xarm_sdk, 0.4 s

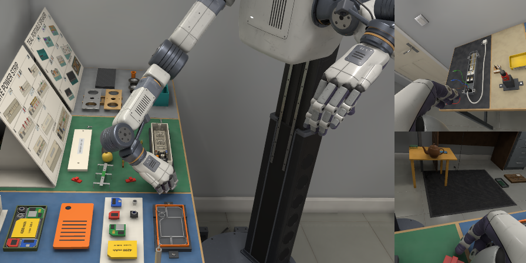R 427 -18 16, -42 -18 -89, -39 92 0, 11, tips 15 28 125, 15 65 125, 6 43 74, -10 40 66, -21 39 60. L 428 455 466, 0 0 -100, -100 0 0, 96, tips 15 12 123, 21 -106 124, 4 -106 125, -13 -107 122, -28 -104 102. Base. Camera 1131 881 846, -58 -65 -49, -78 62 10
right.set_servo_cartesian([427.1, -17.7, 15.7, -179.9, -26.9, -157.4])
right.set_gripper_position(95)
right.move_thumb(14.8, 28.4, 124.6)
right.move_index(15.2, 64.9, 125.5)
right.move_middle(6.5, 43.5, 74.2)
right.move_ring(-9.9, 40.2, 65.8)
right.move_little(-21.3, 39.0, 59.5)
left.set_servo_cartesian([428.2, 454.8, 466.2, -180.0, 0.0, -90.1])
left.set_gripper_position(850)
left.move_thumb(15.0, 12.0, 123.1)
left.move_index(21.1, -105.6, 124.2)
left.move_middle(4.0, -106.2, 125.3)
left.move_ring(-12.6, -106.9, 121.5)
left.move_little(-28.2, -104.4, 102.2)
base.move(0.0, 0.0, 0.0)

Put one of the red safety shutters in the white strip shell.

right.set_servo_cartesian([427.3, -17.8, 15.7, -179.9, -26.9, -157.4])
right.set_gripper_position(7)
right.move_thumb(14.8, 35.4, 124.6)
right.move_index(15.2, 58.3, 125.6)
right.move_middle(6.4, 43.6, 74.7)
right.move_ring(-10.1, 40.2, 66.3)
right.move_little(-20.6, 39.0, 59.3)
left.set_servo_cartesian([428.4, 455.0, 466.1, -180.0, 0.0, -90.1])
base.move(0.0, 0.1, 0.0)
